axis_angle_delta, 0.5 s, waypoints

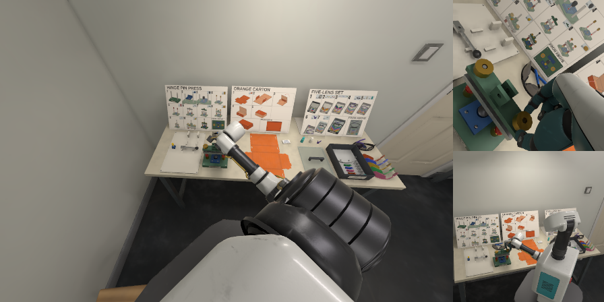R 468 -404 133, 0 0 -100, 93 -37 0, 13, tips 14 26 124, 15 65 125, 6 43 73, -10 40 65, -22 39 59. Base. Head -41 51. Camera 47 -56 763, 47 -41 -78, -66 -75 0

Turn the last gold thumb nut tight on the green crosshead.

position: 0.0 0.1 0.0; rotation: -0.01 0.01 -1.00 68.4; gripper: 0.0; thumb: 0.3 1.3 -0.3; index: 0.1 -1.0 -0.3; middle: 0.0 0.0 -0.5; ring: 0.0 0.0 -0.5; little: 0.1 0.1 -0.4
base: 0.0 0.0 0.0
